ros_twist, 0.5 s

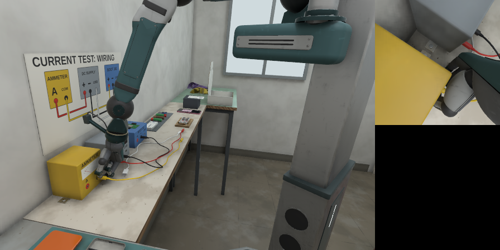R 357 488 21, -20 65 -73, 43 -61 -66, 0, tips 15 36 106, 19 55 108, 7 45 62. Base. Camera -238 698 412, 68 -65 -33, -68 -73 4

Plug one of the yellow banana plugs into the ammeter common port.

twist: {linear: {x: -0.016, y: -0.013, z: 0.000}, angular: {x: -0.01, y: 0.00, z: 0.02}}
gripper: {position: 0.000}
thumb: {thumb_x: 0.000, thumb_y: 0.000, thumb_z: 0.000}
index: {index_x: 0.000, index_y: 0.000, index_z: 0.000}
middle: {middle_x: 0.000, middle_y: 0.000, middle_z: 0.000}
cmd_vel: {linear: {x: 0.001, y: 0.000}, angular: {z: -0.002}}
